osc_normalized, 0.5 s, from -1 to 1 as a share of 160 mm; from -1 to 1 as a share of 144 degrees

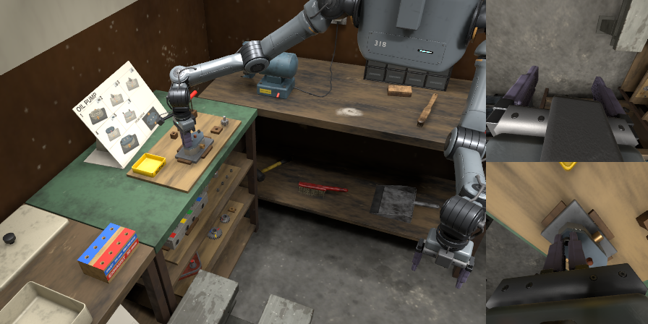R 360 -695 87, 0 0 -100, -42 -91 0, 12. L 579 276 162, 0 0 -100, 0 -100 0, 94. Base. Camera 1337 219 1044, -65 -43 -63, -52 85 -5

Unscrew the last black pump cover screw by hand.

[-0.002, -0.002, -0.005, 0.000, 0.000, 0.149, 0.51, 0.000, 0.000, 0.000, 0.000, 0.000, 0.000, -1.00, 0.000, 0.000, 0.000]
